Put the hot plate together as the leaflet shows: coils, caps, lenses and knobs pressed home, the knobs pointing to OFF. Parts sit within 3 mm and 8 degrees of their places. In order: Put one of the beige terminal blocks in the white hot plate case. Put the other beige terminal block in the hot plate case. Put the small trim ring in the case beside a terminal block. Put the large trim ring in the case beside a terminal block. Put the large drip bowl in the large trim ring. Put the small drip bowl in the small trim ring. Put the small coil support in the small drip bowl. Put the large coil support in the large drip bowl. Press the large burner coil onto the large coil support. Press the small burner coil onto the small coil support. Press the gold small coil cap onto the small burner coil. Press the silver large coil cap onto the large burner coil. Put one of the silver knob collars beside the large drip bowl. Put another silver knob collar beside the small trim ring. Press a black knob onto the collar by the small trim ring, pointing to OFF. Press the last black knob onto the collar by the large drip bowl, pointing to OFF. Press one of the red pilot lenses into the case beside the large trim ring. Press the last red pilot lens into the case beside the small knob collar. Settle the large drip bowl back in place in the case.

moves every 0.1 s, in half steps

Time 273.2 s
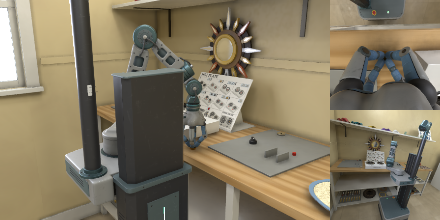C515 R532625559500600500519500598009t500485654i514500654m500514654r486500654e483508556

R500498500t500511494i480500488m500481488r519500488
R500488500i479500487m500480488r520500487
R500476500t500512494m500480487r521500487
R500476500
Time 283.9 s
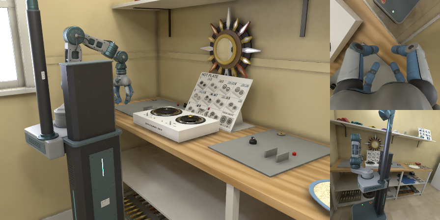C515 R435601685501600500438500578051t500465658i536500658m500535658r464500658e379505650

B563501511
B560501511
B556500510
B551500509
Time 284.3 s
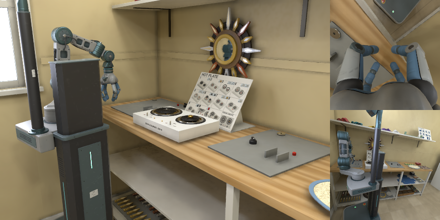C515 R415601703501600500435500576051t500465658i536500658m500535658r464500658e358505668

B546500509
B541500509
B536500507
B530500506
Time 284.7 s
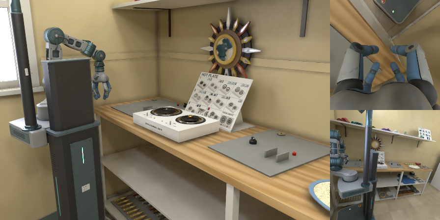C515 R396601719501600500433500574051t500465658i536500658m500535658r464500658e343505681

B524500505
B518500504
B512500503
hold
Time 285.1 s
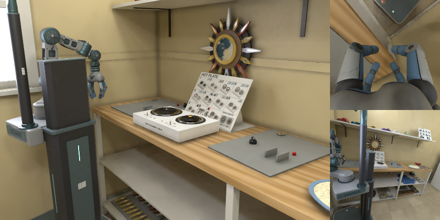C515 R389601725501600500432500574051t500465658i536500658m500535658r464500658e336505686

B501500497
B500500490
B500500481
B500500472
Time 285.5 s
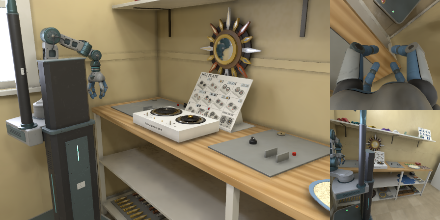C515 R391601724501600500434500575051t500465658i536500658m500535658r464500658e338505687

R502500498 B500500465
B500500458
B499500451
B499500445
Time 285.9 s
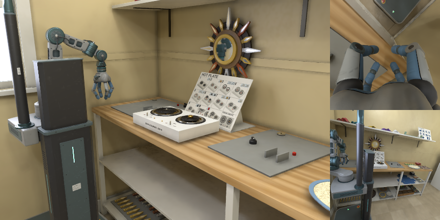C515 R403601718501600500444500583051t500465658i536500658m500535658r464500658e345505688

B500500439
B500500434
R500500500 B500500429
R502500498500502500500 B500500426
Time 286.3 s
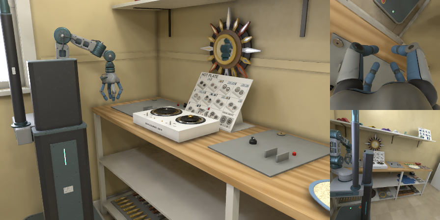C515 R419601706500600500462500592051t500465658i536500658m500535658r464500658e356505687

B500500422
B500500420
B500500418
B500500418
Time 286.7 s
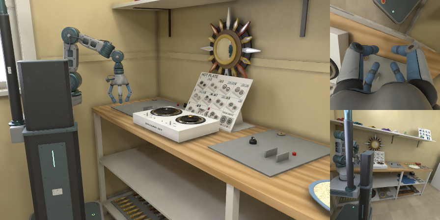C515 R435601687500600500486500599051t500465658i536500658m500535658r464500658e369505684

B500500418
B500500419
B500500421
B500500424
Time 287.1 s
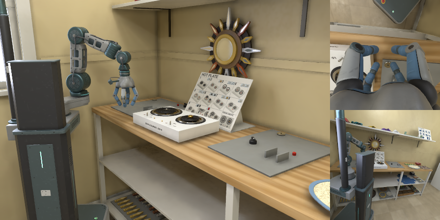C515 R446601664500600500511500599051t500465658i536500658m500535658r464500658e382505678

B500500428
B500500432
B500500437
B500500443
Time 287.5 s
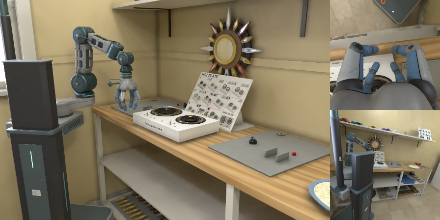C515 R450601643500600500532500595051t500465658i536500658m500535658r464500658e391505670

B500500450
B500500457
R500498502 B500500463
B500500471
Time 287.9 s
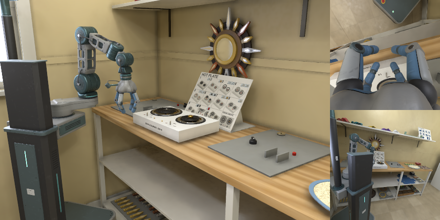C515 R451601629500600500544500590051t500465658i536500658m500535658r464500658e395505664

R500500502 B500500479
R500500502500498500500 B500500487
B500500494
B502500493
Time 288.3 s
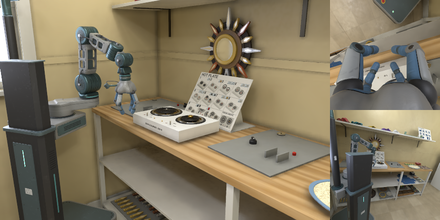C515 R451601625500600500548500588051t500465658i536500658m500535658r464500658e397505662

B506500482
B510500466
R500502500 B514499453
R500500498 B518499442
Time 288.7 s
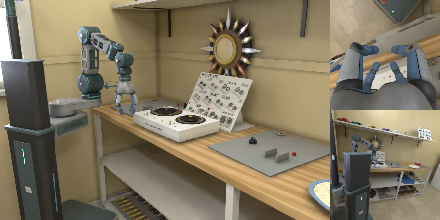C515 R451601619500600500556500583051t500465658i536500658m500535658r464500658e401505661

R500500498 B521499435
B522499430
B523499427
R500500498500502500500 B523498426
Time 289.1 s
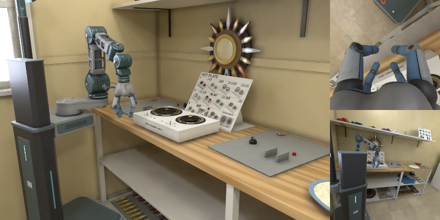C515 R451601607500600500572500570051t500465658i536500658m500535658r464500658e411505658

R500500500 B523499429
B521499435
B518499443
B515499451
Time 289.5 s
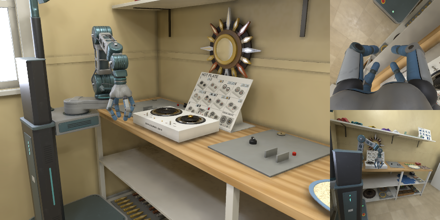C515 R448601595500600499585500553051t500465658i536500658m500535658r464500658e419505653

R500500500 B512499465
B507500479
R500500502500498500500 B503500492
hold
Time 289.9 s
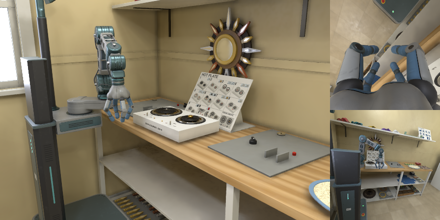C515 R447601591500600500588500547051t500465658i536500658m500535658r464500658e422505651

hold
hold
hold
R506492518500486500500
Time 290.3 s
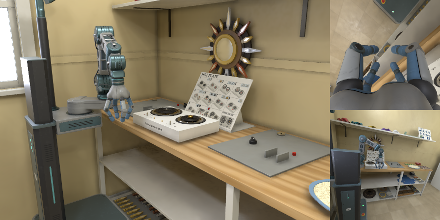C515 R447601591500600500588500547051t500465658i536500658m500535658r464500658e422505652

R513486540500474500500
R525488580500468500500
R534496612500466500500
R538500627500466500500
